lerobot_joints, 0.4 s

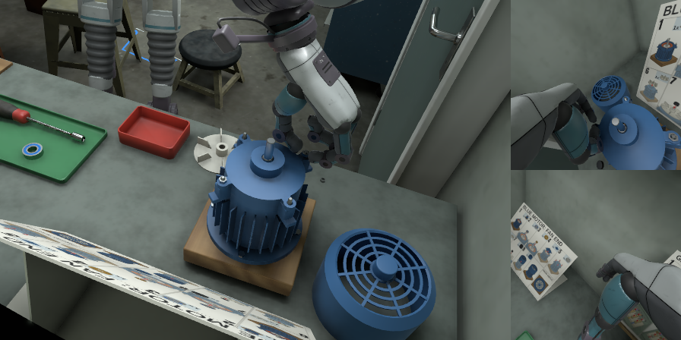R joints 84 37 -62 115 47 -97 64, 683 -70 364, 0 0 -100, 100 0 0, 119, tips 21 -14 152, 30 130 154, 6 130 155. L joints 67 63 -62 108 40 -99 102, 655 439 180, -3 -4 -100, -44 -90 5, 2, tips 24 -42 133, 26 -75 136, 8 -55 91. Torso joints 539. Base. Camera 1102 328 621, -68 6 -73, -3 99 12
{"right_j1.pos": 83.7, "right_j2.pos": 37.3, "right_j3.pos": -61.6, "right_j4.pos": 115.5, "right_j5.pos": 46.8, "right_j6.pos": -96.8, "right_j7.pos": 64.0, "right_grip.pos": 100, "right_thumb_x.pos": 21.3, "right_thumb_y.pos": -13.5, "right_thumb_z.pos": 151.9, "right_index_x.pos": 30.0, "right_index_y.pos": 129.6, "right_index_z.pos": 153.6, "right_middle_x.pos": 5.7, "right_middle_y.pos": 130.3, "right_middle_z.pos": 154.5, "left_j1.pos": 67.0, "left_j2.pos": 62.6, "left_j3.pos": -62.1, "left_j4.pos": 108.3, "left_j5.pos": 40.3, "left_j6.pos": -99.1, "left_j7.pos": 102.4, "left_grip.pos": 2, "left_thumb_x.pos": 23.9, "left_thumb_y.pos": -42.0, "left_thumb_z.pos": 133.0, "left_index_x.pos": 26.5, "left_index_y.pos": -74.9, "left_index_z.pos": 135.8, "left_middle_x.pos": 8.3, "left_middle_y.pos": -54.7, "left_middle_z.pos": 91.1, "t1.pos": 539.4, "forward.pos": 0.0, "left.pos": 0.0, "turn_left.pos": 0.0}

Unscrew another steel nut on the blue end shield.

{"right_j1.pos": 83.8, "right_j2.pos": 37.3, "right_j3.pos": -61.5, "right_j4.pos": 115.4, "right_j5.pos": 46.8, "right_j6.pos": -96.8, "right_j7.pos": 63.9, "right_grip.pos": 100, "right_thumb_x.pos": 21.2, "right_thumb_y.pos": -13.5, "right_thumb_z.pos": 151.9, "right_index_x.pos": 30.0, "right_index_y.pos": 129.5, "right_index_z.pos": 153.6, "right_middle_x.pos": 5.7, "right_middle_y.pos": 130.2, "right_middle_z.pos": 154.5, "left_j1.pos": 64.8, "left_j2.pos": 74.6, "left_j3.pos": -64.1, "left_j4.pos": 112.4, "left_j5.pos": 44.0, "left_j6.pos": -60.7, "left_j7.pos": 60.3, "left_grip.pos": 2, "left_thumb_x.pos": 23.9, "left_thumb_y.pos": -41.9, "left_thumb_z.pos": 132.9, "left_index_x.pos": 26.4, "left_index_y.pos": -74.7, "left_index_z.pos": 135.8, "left_middle_x.pos": 8.3, "left_middle_y.pos": -54.7, "left_middle_z.pos": 93.1, "t1.pos": 539.0, "forward.pos": -0.1, "left.pos": 0.0, "turn_left.pos": 0.0}
